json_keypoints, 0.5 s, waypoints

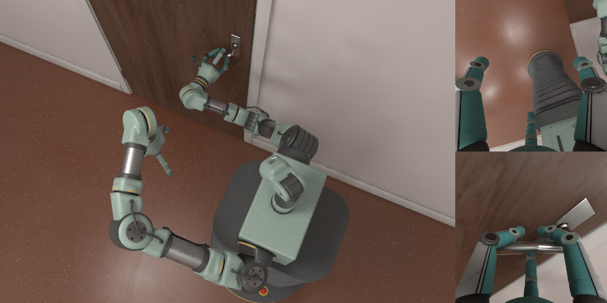R 468 -561 973, -13 -99 0, -96 13 23, 24, tips 0 -21 147, 17 10 146, -17 10 146. L 453 -8 1211, 0 0 -100, 0 -100 0, 142, tips 0 82 147, 71 -41 147, -71 -41 147. Camera 66 294 2475, 13 -30 -95, -92 -40 0
{"right": {"points": [484.3, -442.1, 972.8, 489.7, -564.0, 968.0, 447.1, -558.2, 978.3], "thumb": [0.0, -20.8, 147.1], "index": [17.1, 9.5, 146.3], "middle": [-17.2, 10.1, 146.4]}, "left": {"points": [453.5, -8.2, 1330.6, 453.3, -89.2, 1210.5, 453.0, 72.9, 1210.6], "thumb": [0.0, 82.0, 146.6], "index": [71.1, -41.0, 146.5], "middle": [-71.1, -41.0, 146.5]}}

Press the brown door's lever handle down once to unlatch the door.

{"right": {"points": [499.8, -420.6, 991.3, 501.3, -542.3, 988.7, 460.9, -535.7, 985.2], "thumb": [0.0, -15.4, 144.9], "index": [17.3, 9.7, 146.4], "middle": [-17.5, 10.4, 146.5]}, "left": {"points": [452.8, -8.2, 1330.8, 452.9, -89.3, 1210.8, 452.5, 72.8, 1210.7]}}
